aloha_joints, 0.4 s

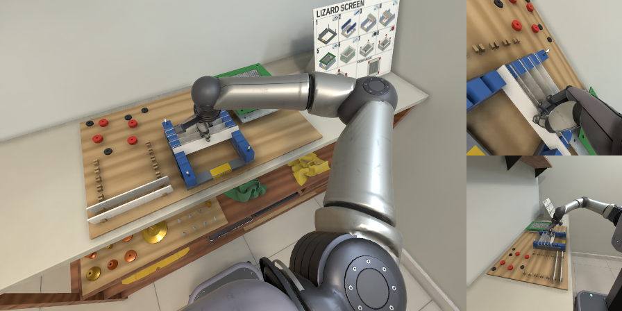R joints 107 52 73 110 -103 -72 58, 495 -135 949, -24 -6 -97, 97 3 -24, 0, tips 13 33 104, 20 44 106, 5 44 106, -8 36 47. Torso joints 753. Base. Head -27 56. Camera 115 -34 1414, 51 -25 -83, -45 -89 0
[1.871, 0.912, 1.269, 1.927, -1.794, -1.262, 1.004, 0.00, 0.013, 0.033, 0.104, 0.020, 0.044, 0.106, 0.005, 0.044, 0.106, -0.008, 0.036, 0.047, 0.753, 0.000, 0.000, 0.000, -0.464, 0.970]

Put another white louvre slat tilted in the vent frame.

[1.865, 0.999, 1.219, 2.117, -2.075, -1.188, 1.197, 0.00, 0.015, 0.046, 0.099, 0.018, 0.037, 0.103, 0.005, 0.037, 0.102, -0.008, 0.035, 0.048, 0.753, 0.000, 0.000, 0.000, -0.463, 0.969]
